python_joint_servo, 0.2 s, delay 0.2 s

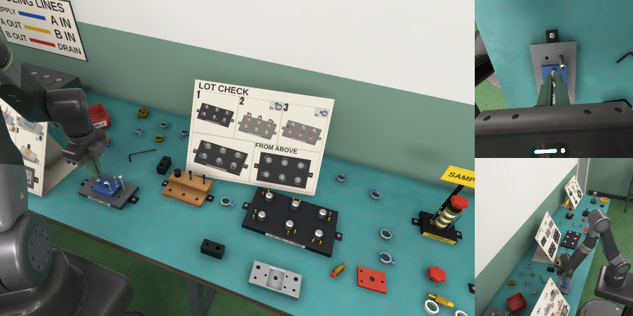R joints -35 36 112 0 31 -56, 392 151 80, 0 0 -100, 100 2 0, 4. Torso joints 482. Base. Camera -40 -415 716, 70 23 -68, 36 -93 5
arm.servo_j([-0.606, 0.637, 1.961, 0.001, 0.545, -0.985])
arm.gripper.move(0.004)
torso.move(0.482)
base.move(0.000, 0.000, 0.000)

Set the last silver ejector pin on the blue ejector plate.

arm.servo_j([-0.603, 0.660, 1.964, 0.001, 0.517, -0.986])
arm.gripper.move(0.000)
